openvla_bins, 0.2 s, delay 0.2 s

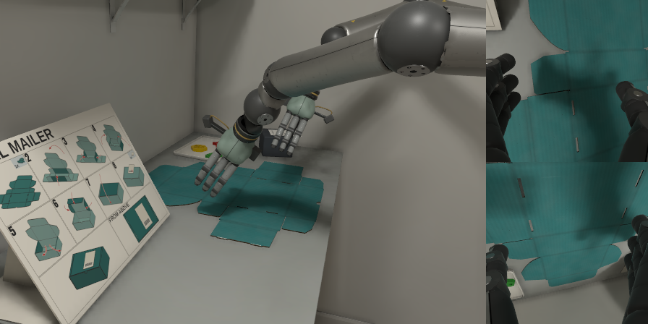R 118 -50 1191, -40 90 16, -16 11 -98, 126, tips 0 -75 145, 23 74 147, 0 74 147, -23 74 147. L -57 22 1021, -41 58 70, 44 -55 71, 108, tips 0 65 146, 23 -61 147, 0 -61 147, -23 -61 147. Base. Camera 1325, 7 -94 -33

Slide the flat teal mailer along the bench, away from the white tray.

105 125 160 121 120 144 255 128 128 128 128 128 128 128 128 128 128 128 128 128 137 132 128 128 128 204 128 133 127 128 126 127 128 126 127 128 126 127 128 128 128
